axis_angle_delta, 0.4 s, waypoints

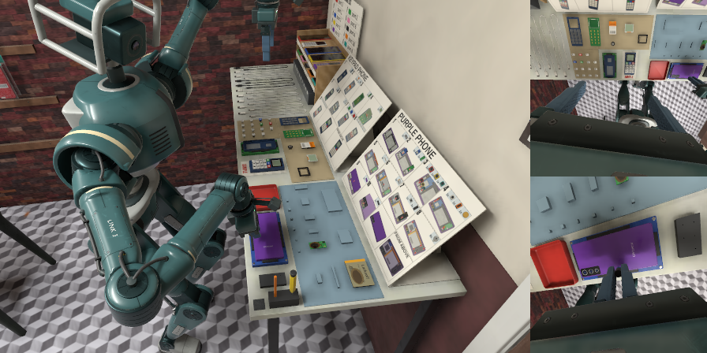R 385 -158 56, 20 21 -96, 21 -96 -16, 11. L 381 263 401, 0 0 -100, 0 -100 0, 110. Base. Camera 488 -760 776, -9 75 -65, 99 11 -2

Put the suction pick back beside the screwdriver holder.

right position: 2.4 -14.3 -0.2; rotation: -0.98 -0.19 0.01 9.3; gripper: 0.0
left position: 0.0 0.0 -0.1
base: 0.0 0.0 0.0
